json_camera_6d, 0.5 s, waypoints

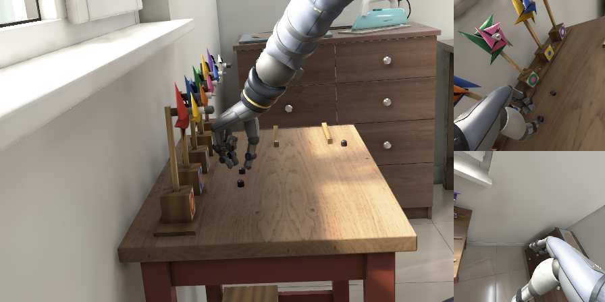R 374 -518 1525, 8 95 29, -76 -13 64, 96, tips 15 -12 123, 21 106 124, 4 106 125, -13 107 122, -28 104 102. L 26 20 1108, 8 95 29, 82 11 -56, 20, tips 15 -29 125, 24 -64 125, 6 -65 125, -9 -40 66, -21 -39 59. Base. Camera 393, -8 -95 -29
{"right": {"position": [0.374, -0.518, 1.525], "rotation": [-0.648, 0.271, -0.712, -0.757, -0.125, 0.641], "gripper": 0.096, "thumb": [0.015, -0.012, 0.123], "index": [0.021, 0.106, 0.124], "middle": [0.004, 0.106, 0.125], "ring": [-0.013, 0.107, 0.122], "little": [-0.028, 0.104, 0.102]}, "left": {"position": [0.026, 0.020, 1.108], "rotation": [0.566, -0.283, 0.775, 0.821, 0.106, -0.561], "gripper": 0.020, "thumb": [0.015, -0.029, 0.125], "index": [0.024, -0.064, 0.125], "middle": [0.006, -0.065, 0.125], "ring": [-0.009, -0.040, 0.066], "little": [-0.021, -0.039, 0.059]}, "base": [0.000, 0.000, 0.000]}

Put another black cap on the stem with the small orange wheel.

{"right": {"position": [0.374, -0.518, 1.525], "rotation": [-0.648, 0.271, -0.712, -0.757, -0.125, 0.641], "gripper": 0.096, "thumb": [0.015, -0.012, 0.123], "index": [0.021, 0.106, 0.124], "middle": [0.004, 0.106, 0.125], "ring": [-0.013, 0.107, 0.122], "little": [-0.028, 0.104, 0.102]}, "left": {"position": [0.029, 0.058, 1.120], "rotation": [0.566, -0.280, 0.775, 0.820, 0.098, -0.563], "gripper": 0.020, "thumb": [0.015, -0.029, 0.125], "index": [0.024, -0.064, 0.125], "middle": [0.006, -0.065, 0.125], "ring": [-0.009, -0.040, 0.066], "little": [-0.021, -0.039, 0.059]}, "base": [0.000, 0.000, 0.000]}
